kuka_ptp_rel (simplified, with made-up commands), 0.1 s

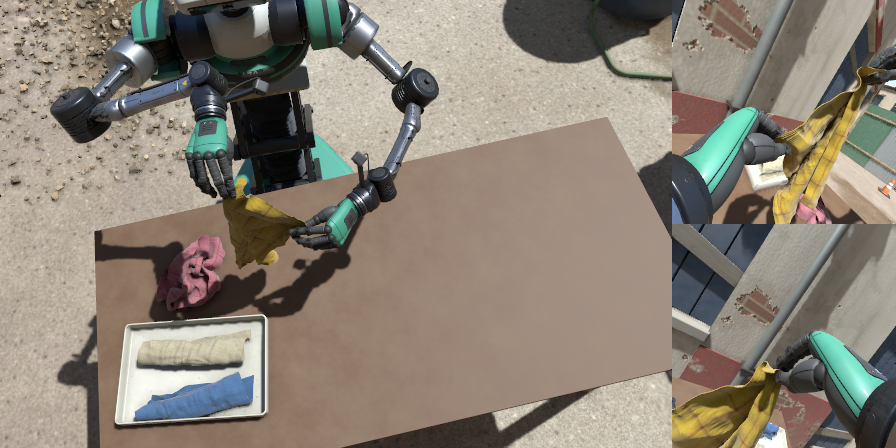R joints 113 32 -74 111 31 -90 76, 573 -40 1260, 69 0 -72, 72 -8 69, 0, tips 17 39 125, 25 52 126, 8 50 127, -13 47 122, -27 49 109. L joints 52 44 -38 93 126 -31 1, 593 63 1075, -5 -97 -23, -92 14 -36, 0, tips 14 -45 125, 21 -53 126, 4 -50 126, -13 -47 122, -28 -48 110. Torso joints 229. Base. Camera 1097 151 2154, -42 0 -91, 15 99 -7

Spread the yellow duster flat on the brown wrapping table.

R: PTP_REL {A1 -0.79, A2 1.57, A3 0.51, A4 1.25, A5 0.38, A6 1.28, A7 -0.05}
R: GRIP(0.1)
L: PTP_REL {A1 1.46, A2 1.08, A3 -0.10, A4 -0.26, A5 -0.86, A6 -2.29, A7 -0.51}
